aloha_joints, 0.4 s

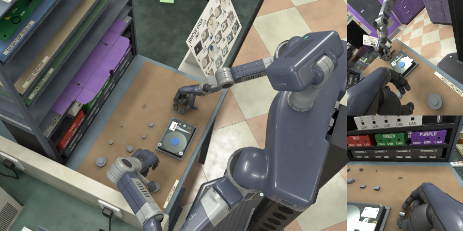R joints 92 46 -127 105 30 -24 62, 423 -125 907, 8 64 -77, 99 -14 -1, 9, tips 15 29 124, 15 64 125, 6 43 74, -10 40 66, -21 39 60. L joints 63 78 -103 92 114 -68 -80, 403 202 984, 0 0 -100, 18 98 0, 24, tips 15 -27 124, 24 -66 125, 7 -66 125, -10 -40 66, -21 -39 60. Torso joints 691. Base. Camera 129 654 2359, 18 -45 -88, -91 -42 3
[1.098, 1.356, -1.798, 1.600, 1.994, -1.179, -1.402, 0.25, 0.015, -0.027, 0.124, 0.024, -0.066, 0.125, 0.007, -0.066, 0.125, -0.010, -0.040, 0.066, -0.021, -0.039, 0.060, 1.599, 0.807, -2.215, 1.836, 0.531, -0.426, 1.080, 0.10, 0.015, 0.029, 0.124, 0.015, 0.064, 0.125, 0.006, 0.043, 0.074, -0.010, 0.040, 0.066, -0.021, 0.039, 0.060, 0.691, 0.000, 0.000, 0.000]

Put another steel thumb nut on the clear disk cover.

[1.097, 1.355, -1.798, 1.598, 1.995, -1.180, -1.403, 0.25, 0.016, -0.027, 0.124, 0.024, -0.066, 0.125, 0.006, -0.067, 0.125, -0.010, -0.040, 0.065, -0.021, -0.039, 0.060, 1.599, 0.796, -2.223, 1.816, 0.524, -0.413, 1.075, 0.06, 0.015, 0.033, 0.124, 0.016, 0.060, 0.125, 0.006, 0.043, 0.074, -0.010, 0.040, 0.066, -0.021, 0.039, 0.060, 0.691, 0.000, 0.000, 0.000]
